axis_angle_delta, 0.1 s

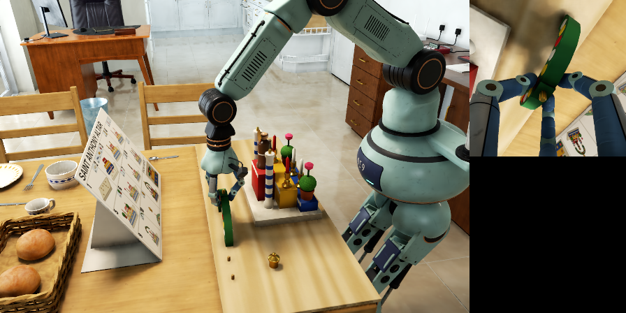R 536 102 105, 0 0 -100, 100 -2 0, 26, tips 0 -23 146, 18 11 146, -15 10 146. Base. Camera 636 922 663, -15 -87 -47, -98 18 -2

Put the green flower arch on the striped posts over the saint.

position: 0.0 0.0 0.0; gripper: 0.5; thumb: 0.0 0.8 -0.3; index: -0.9 -0.5 -0.3; middle: 0.8 -0.6 -0.4
